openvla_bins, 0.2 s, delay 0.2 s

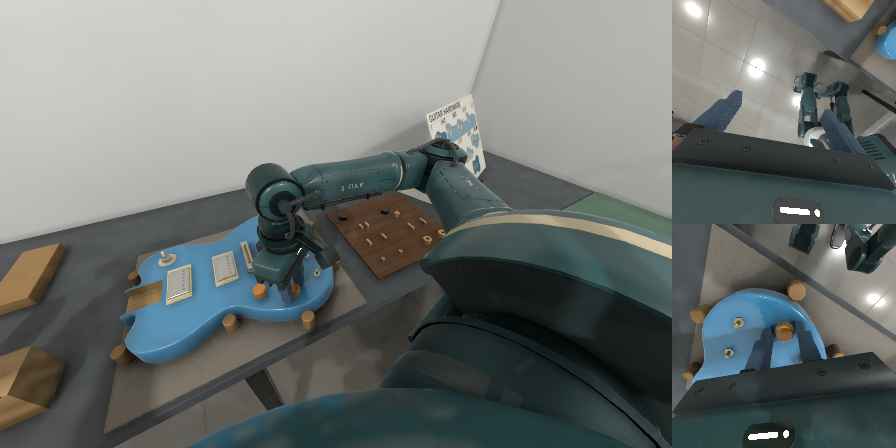R -81 120 432, 0 77 63, -34 59 -73, 33. L -440 165 -69, 0 78 63, 73 -43 53, 110. Base. Head -43 39. Camera 424, 0 -78 -63

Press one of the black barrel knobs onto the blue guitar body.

135 103 132 128 127 129 80 128 128 128 128 128 128 255 128 128 128 128 128
